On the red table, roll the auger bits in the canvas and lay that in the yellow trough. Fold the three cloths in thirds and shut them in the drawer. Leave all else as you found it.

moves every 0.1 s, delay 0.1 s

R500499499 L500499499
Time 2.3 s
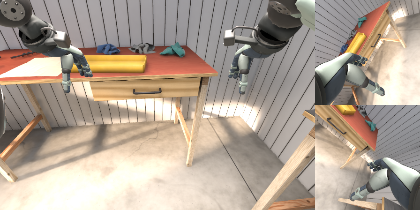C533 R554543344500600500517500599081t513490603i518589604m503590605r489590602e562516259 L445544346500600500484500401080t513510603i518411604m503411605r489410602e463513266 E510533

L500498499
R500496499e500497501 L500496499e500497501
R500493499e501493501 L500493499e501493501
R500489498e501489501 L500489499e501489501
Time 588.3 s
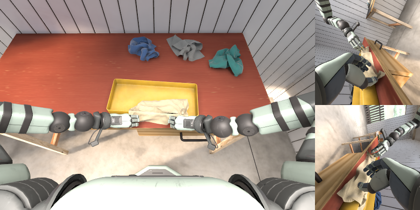C562 R521654310486586549401487496031t511517604i519561606m503560605r489561602e605569291 L470658311528588538404529504035t512485604i519436606m503438605r490436602e386572282 E500562

R488500503500505500500i499500500 L495500503506498493500t501500501i499500500
R488500503500504500500m501500500 L495501503506498493500i499500499
R488500503500504500500t501501501i499500500 L495502504506498493500
R487500502500504500500 L495502504506498492500
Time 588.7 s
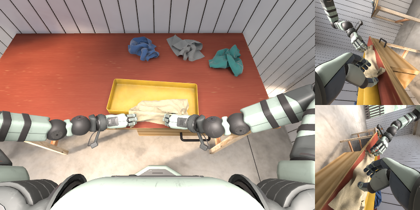C562 R516654312490586550401487503031t511518604i518561606m503560605r489561602e599571296 L468658313536581546408538504036t513485604i518436605m503437605r490436602e384576278 E500562

R488500502500504500500 L495502503505498493500
R489499502501504500500t501500500 L495501502505498494500
R492500501 L497500502504499495500
R495500500500502500500 L498500501503499497500
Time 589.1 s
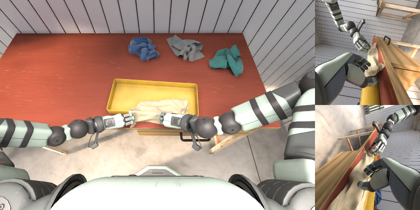C562 R511654313493586551401487508030t512518605i518561606m504560605r489561602e595573300 L466659315542575552411546505036t513485605i518436605m503437605r490436602e384581277 E500562

hold
L500500499
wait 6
R501501500 L501500500
R501503500 L502501500500501499500
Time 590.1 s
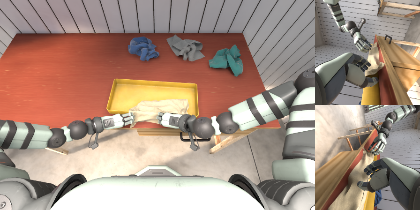C562 R511654313493586551401487509030t513518605i518561606m504560605r489561602e594573300 L466659315542574553412547505036t513485605i518436605m503437605r490436602e384581277 E500562

R501505499 L503503500
R501506499 L503503501
R500506499 L503503501
R500506499 L504503500
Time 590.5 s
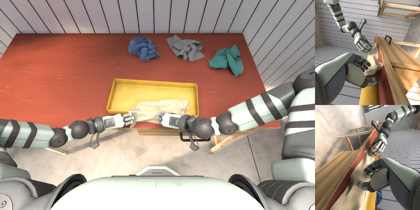C562 R511657313493586551401487509030t513518605i518561606m504560605r489561602e594575300 L467660315543573553412548506036t513485605i518436605m503437605r490436602e385583278 E500562

R500506499 L505502500
R501507499 L505500500
R501506499 L505500499
R500506499 L506500499
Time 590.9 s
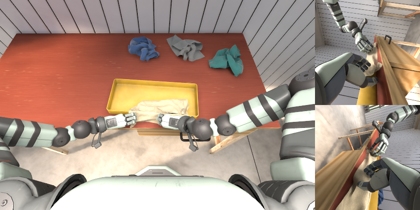C562 R511659313493586551401487509030t513518605i518561606m504560605r489561602e593577300 L469661316543573553412548506036t513485605i518436605m503437605r490436602e386584280 E500562

R500506500 L506500499
R500505500 L505500499
R501504500 L504499499
R501503499
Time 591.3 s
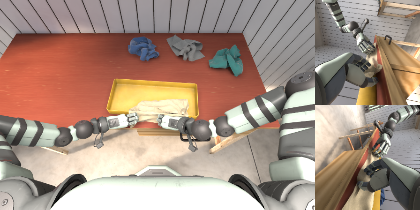C562 R511662314493586551401487509030t513518605i518561606m504560605r489561602e592579301 L471661316543573553412548506036t513485605i518436605m503437605r490436602e387584281 E500562

hold
Rr500500501 L501500499
R500500499500500501500
hold
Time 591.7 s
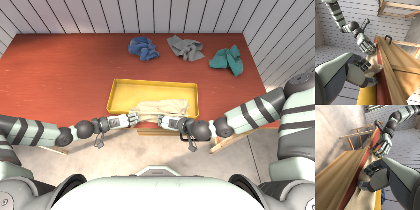C562 R511662314493586551401487509030t513518605i518561606m504560605r489561602e592580301 L471661316543573553412548506036t513485605i518436605m503437605r490436602e387584281 E500562

hold
R501499500r500501500
R501499500501500499500
R500500500502500497500 L501499499
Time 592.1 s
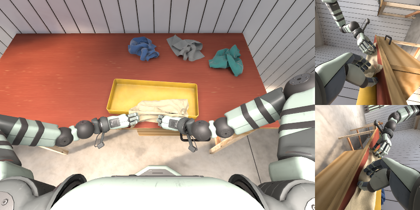C562 R511662314493586551401487509030t513518605i518561606m504560605r490561602e592580301 L471661316543573553412548506036t513485605i518436605m503437605r490436602e387584281 E500562

R500501500503499495500 L502499499
R500501500503499494500 L503499499
R500501500503500494500e495499503
L502500499
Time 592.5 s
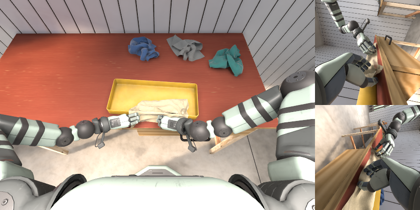C562 R511663314499584554400494507030t513518605i518561606m504560605r490561602e590579302 L472661316543573553412548506036t513485605i518436605m503437605r490436602e388585282 E500562

R500501500r500501500
R500501500500500500500
hold
Rr499501500 Lt500498500i500501500m500501500r500502500
Lt500495500i500504500m500504500r500505500
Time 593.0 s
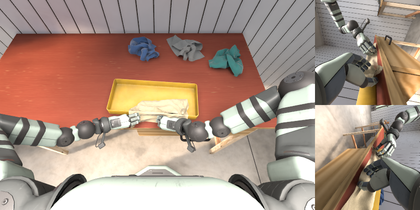C562 R511663314500584555400495507030t513518605i518561606m504560605r490560602e590580302 L472661316543573553412547506035t513485605i518436605m503437605r490436602e388585282 E500562

Rr499502500 Lr500505500
Lt500495500i500504500m500504500r500505500
Rr499502501 Lt500496500i500504500m500504500r500506500
Lt500496500i500504500m500504500r500505500
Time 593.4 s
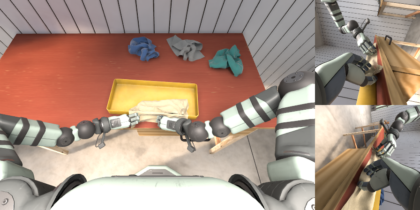C562 R511663314500584555400495507030t513518605i518561606m504560605r490561602e590580302 L472661316543573553412547506025t513479605i518441605m503442605r490443602e388585282 E500562

Lt500496500i500504500m500504500r500506500
Lt500496500i500504500m500504500r500506500
Lt500496500i500504500m500504500r500506500
Lt499495500i500504500m500504500r500506500
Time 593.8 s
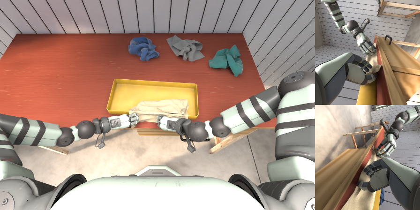C562 R511663314500584555400495507030t513518605i518561606m504560605r490561602e590580302 L472661316543573553412547506016t513475605i518446605m503447605r490450602e388585282 E500562

Lt499495500i500504500m500504500r500506500
Lt500495500i500504500m500504500r500506500
Lt500495500i500504500m500504500r500506500
Lt500495500i500505500m500505500r500506499
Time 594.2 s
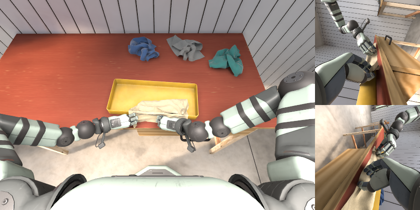C562 R511663314500584555400495507030t513518605i518561606m504560605r490561602e590580302 L472661316543573553412547506005t513469605i518451605m503452605r489457603e388585282 E500562

Lt500495500i500505500m500505500r500505499
Rr499503501 Lt500494500i500505500m500505500
Lt500494500i500505500m500505500
Lt500493499i500506499m500505500
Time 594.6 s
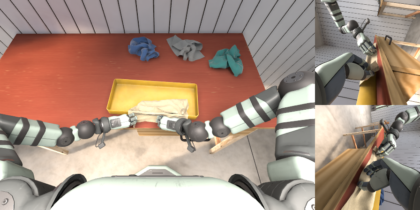C562 R511663314500584555400495507030t513518605i518561606m504560605r489561602e590580302 L472661316543573553412547506000t512465606i518454606m503457606r489461602e388585282 E500562

Li500507498m500505500
Lt501485495i499508497m501503498
Lt503470487i498516493m501507495
Lt506457475i497524487m501511492
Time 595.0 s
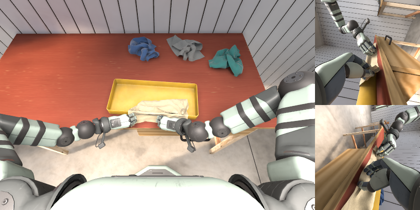C562 R511663314500584555400495507030t513518605i518561606m504560605r489561602e590580302 L472661316543573553412547506000t512465606i518455606m503458606r489461602e388585282 E500562

Lt507455471i497527485m501513492
Lm501512493
hold
hold
hold
hold
Rr499503500
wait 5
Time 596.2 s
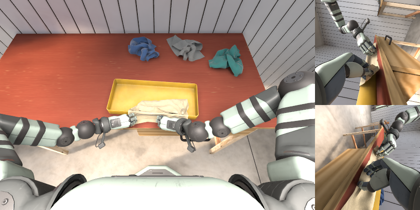C562 R511663314500584555400495507030t513518605i518561606m504560605r489561602e590580302 L472661316543573553412547506000t512460604i518454607m504459605r489462602e388585282 E500562

hold
Rr499502501
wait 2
Rr500502501
R501501500
hold
R501502500
R501502500r499501500
R501502500
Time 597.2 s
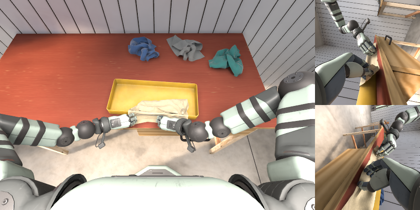C562 R511664314500584555400495507030t513518605i518561606m504560605r490562603e590580302 L472661316543573553412547506000t512460604i518454607m504459605r489462602e388585282 E500562

R501502500
Rr499500500
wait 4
Rt500503500i501497500m500497500r500497500
Rt500505500i500495500m500495500r500495500
Rt500505500
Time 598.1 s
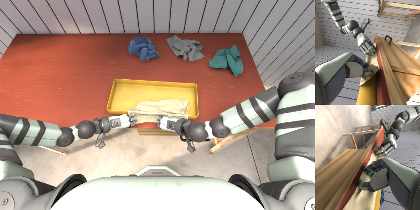C562 R511664314499584555400495507027t512520605i517560606m504558605r490560602e590581302 L472661316543573553412548506000t512460604i518454607m504459605r489462602e388585282 E500562

Rt500505500i500494500m500495500r500495500
Rt500504500i500494500m500495500r500494500
Rt500504500i501493500m500495500
R502503500t500504500i501492499m500495500r500494500
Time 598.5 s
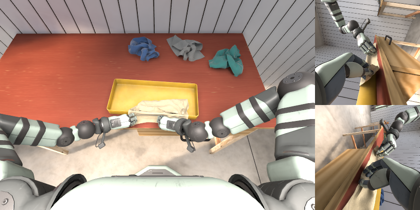C562 R510664314499584555400494507016t513525605i517556606m504552605r490555603e590581302 L472661316543573553412548506000t512460604i518454607m504459605r489462602e388585282 E500562

Rt500504500i501491499m500495500r500494500
R503503500t500505500i500491499m500495500r500494500
Rt500505500i500492499m500495500r499494499
R504503500t500505500i500492499m500495500r499493499
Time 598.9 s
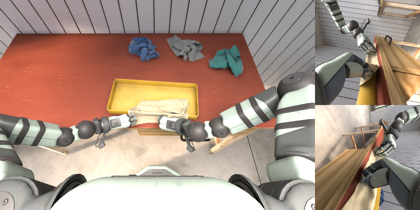C562 R510664314499584555400494507005t513530605i517549606m504546605r490550603e590581303 L472661316543573553412548506000t512460604i518454607m504459605r489462602e388585282 E500562

Rt500505500i500492499m500495500r500493499
Rt500505500i500492499m500495500r500494499
Rt500506500i500492498m500495500r500493499
R503502499t500507499m500495499r500495500
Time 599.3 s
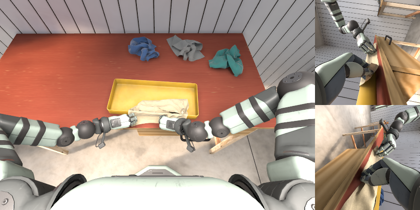C562 R510664314499584555400494507000t513533606i518544606m504543607r489543602e590580302 L472661316543573553412548506000t512460604i518454607m504459605r489462602e388585282 E500562

Rt500510498i500495498m500496498r500495500
R503502499t502524490i499487494m501491495
Rt505538479i497479489m501487492
R502502500t507544471i498476486m501484490
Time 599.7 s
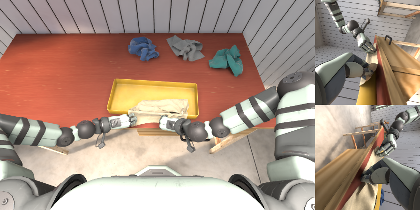C562 R510664314500584555400495507000t511534606i515540605m504542607r489540603e589580302 L472661316543573553412548506000t512460604i518454607m504458605r489462602e388585282 E500562

R502502500
Rt507543472
hold
Rt508537475m502481489
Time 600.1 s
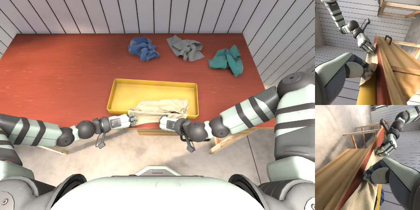C562 R510664314500584555400495507000t510540604i517537604m502545608r489539603e589581302 L472661316543573553412548506000t512460604i518454607m504458605r489462602e388585282 E500562

R502503499
hold
R503502499
hold
hold
R502503499
hold
hold
R503502499
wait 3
R502503499
hold
hold
R503502499
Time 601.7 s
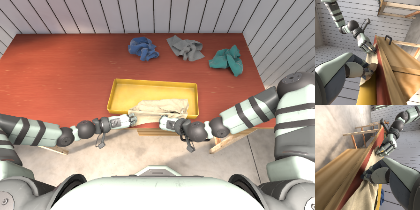C562 R510664314500584555400495507000t510541603i517536603m502545608r489539603e589581302 L472661316543573553412548506000t512460604i518454607m504458605r489462602e388585282 E500562

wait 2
R502500496 L502497496500500501500
R501498492499499500500 L504495493500500502500
R500495490499499501500 L506492492499500502500
R500491491498499502500t507531482i498485491m503483491 L506490494498501502500
